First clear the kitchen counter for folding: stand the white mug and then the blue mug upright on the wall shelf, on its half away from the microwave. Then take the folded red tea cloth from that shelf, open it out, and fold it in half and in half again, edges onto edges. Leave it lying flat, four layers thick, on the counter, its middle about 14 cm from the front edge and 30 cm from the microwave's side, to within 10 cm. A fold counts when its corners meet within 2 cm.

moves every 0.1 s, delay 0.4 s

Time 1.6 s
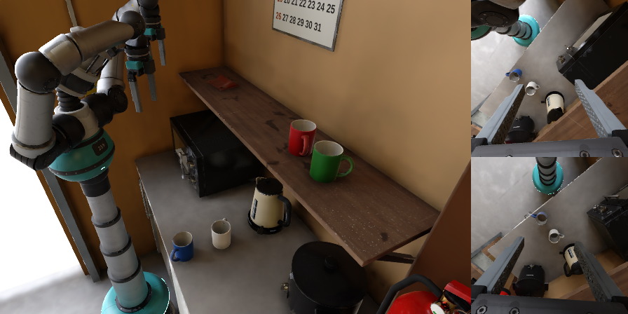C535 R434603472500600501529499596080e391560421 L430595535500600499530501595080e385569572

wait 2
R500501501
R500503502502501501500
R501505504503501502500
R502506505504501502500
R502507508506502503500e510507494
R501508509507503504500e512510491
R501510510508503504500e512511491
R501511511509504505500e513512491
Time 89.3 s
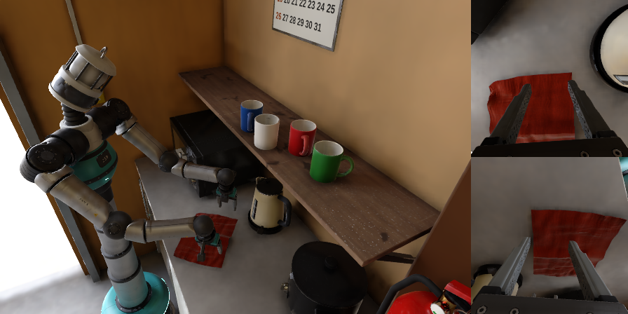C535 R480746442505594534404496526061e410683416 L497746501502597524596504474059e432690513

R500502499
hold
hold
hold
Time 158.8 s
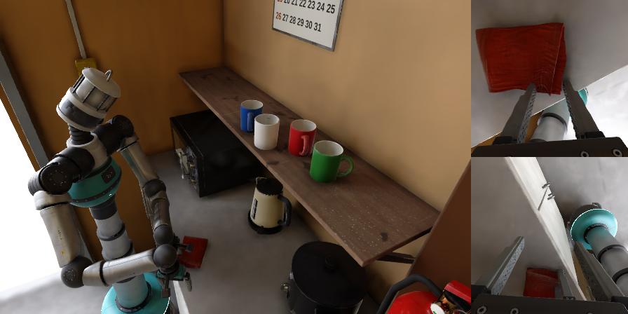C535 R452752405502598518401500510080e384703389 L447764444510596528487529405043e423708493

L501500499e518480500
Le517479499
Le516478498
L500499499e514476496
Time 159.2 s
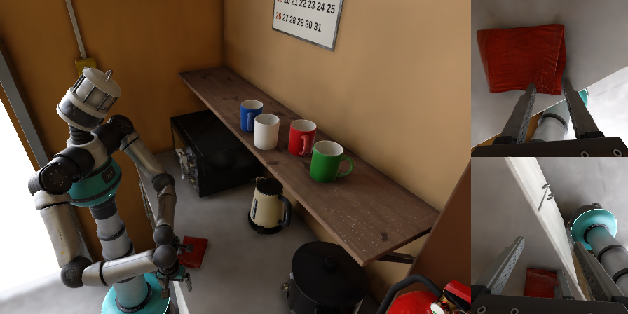C535 R452752405502598518401500510080e384703389 L447764445509595528487529405043e432700494

L500499499500501500497e512476494
R499501492 L500499499503500498500e504482487
R498502482 L499498498508499497494
R498502475 L499497496511499496500
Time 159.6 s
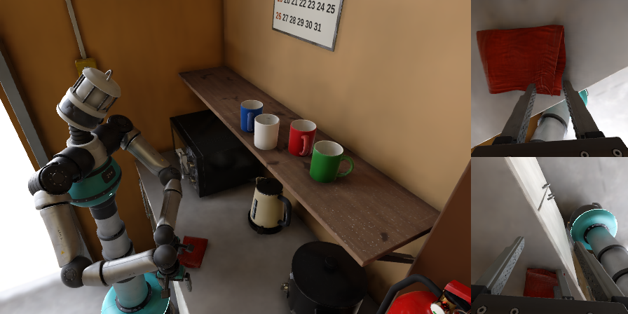C535 R452752406502598518401500510080e384703389 L447764445509595528488529405043e438693494

R498502474 L498498497511500495495
R498502479 L499499498509500495500
R498501485 L500499497506499497495
R499501491 L500500497
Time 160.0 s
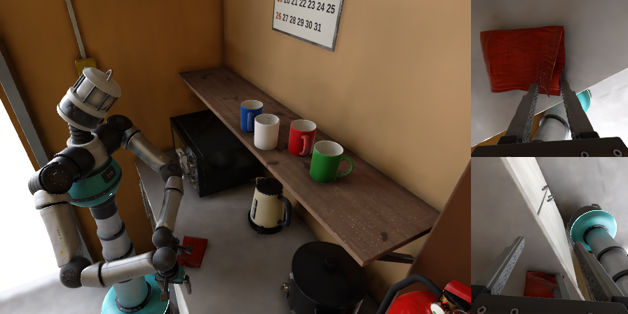C535 R451753402502598518401500510080e383702388 L447764444512593534489535407034e439686488

L499501498500500501495
L500503498496501502500
L500503498492501503496
L501503498490501504500
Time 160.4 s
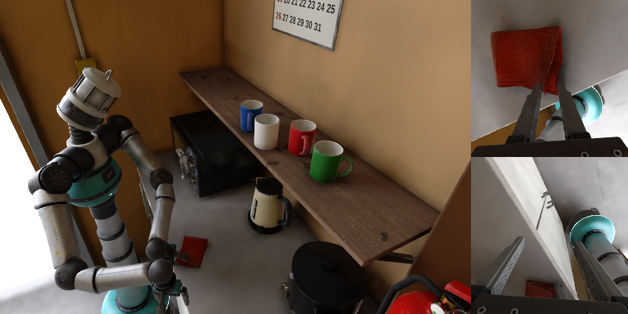C535 R450754393502598518401500510080e382700386 L447763443517587546492548412024e431686478

L501503498489501505497
R500500500 L500503499490501504500
L500502499491500504500
L500502499492500503500
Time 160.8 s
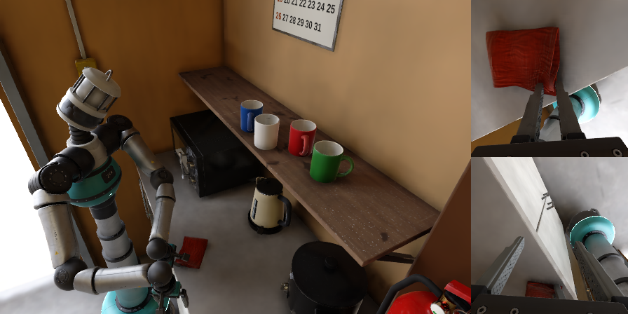C535 R450754392502598518401500510080e382700386 L446764442514591540490541409017e435687483

L500502499494500503500
hold
hold
hold
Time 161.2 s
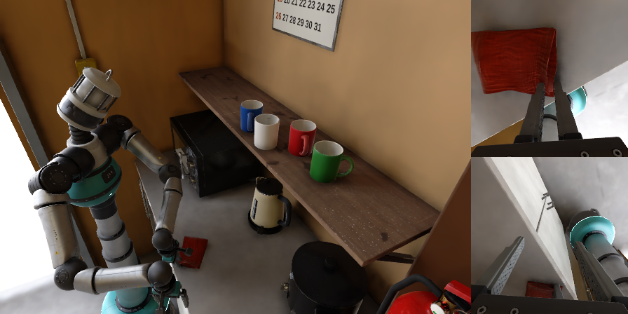C535 R450754392502598518401500510080e382700386 L447765441509596527487528405014e439687489

L500497500
L500492500499500500507
L500486500498500500500
L500480500497500500532
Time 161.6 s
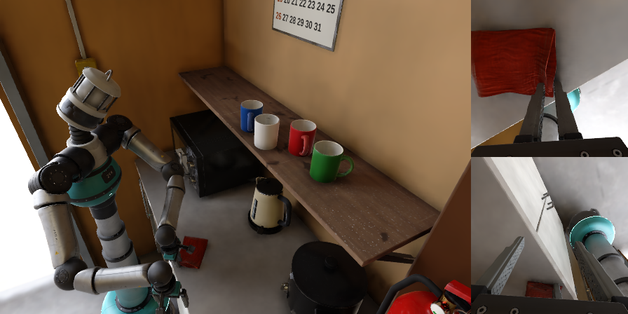C535 R450754392502598518401500510080e382700386 L447765441507597522487523404015e441687492

L501475501495500499500
L501473501493501499530e514486518
L501477500493500499500e512487516
L501484500495500499500
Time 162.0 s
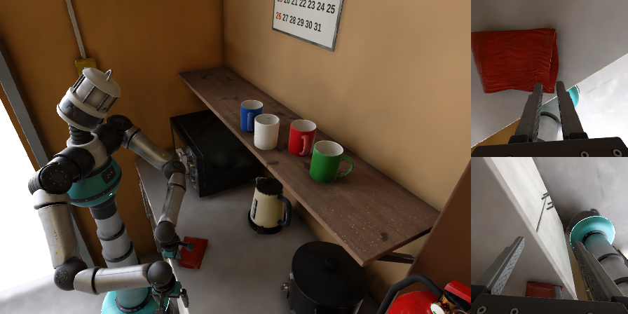C535 R450754392502598518401500510080e382700386 L447759441507598520486520403030e444685495

L500492500497500500500
hold
hold
hold
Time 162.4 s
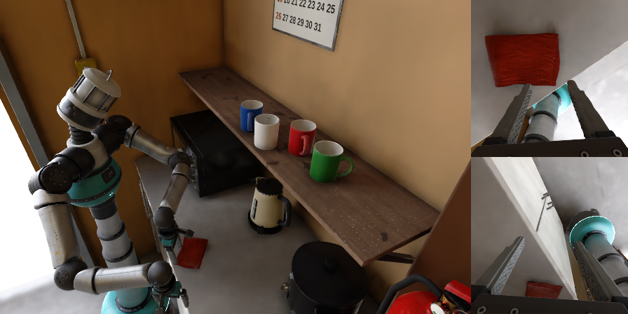C535 R450754392502598518401500510080e382700386 L447750441508599511486512402060e448681501

R499494500 L500495501500500500503
R498487501 L500487502498501499510
R496477501 L499477503496501498500
R494469502 L499469505495500498507
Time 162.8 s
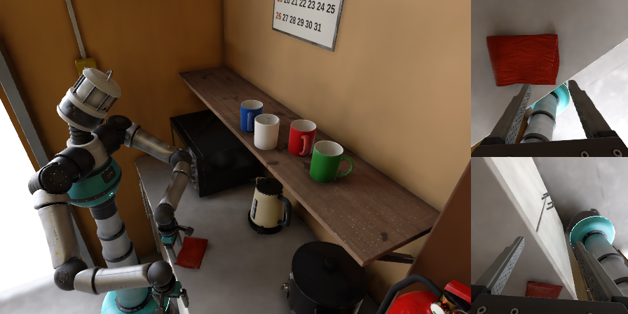C535 R451754392502598518401500510080e382700385 L447749442508599509486510401060e449680503

R494465502e498483487 L499465506495500498500
R494467502500500501500e498477483 L499467506495500498503
R495475501e498481486 L499474503496500498500
R496484502e499489492 L499483503498500499500
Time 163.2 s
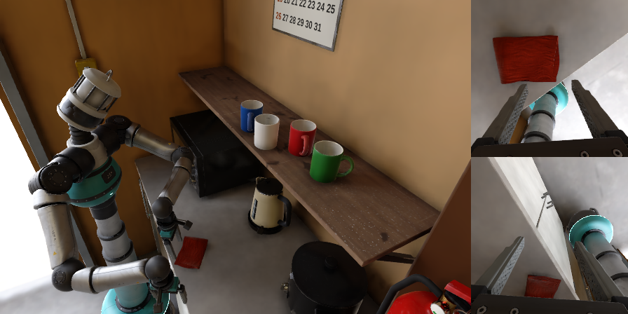C535 R449744392502598518401501510080e381698383 L446740443511599504486505401077e451676507

R498492501e499495497 L500492501
Re500498499
L500500500
hold
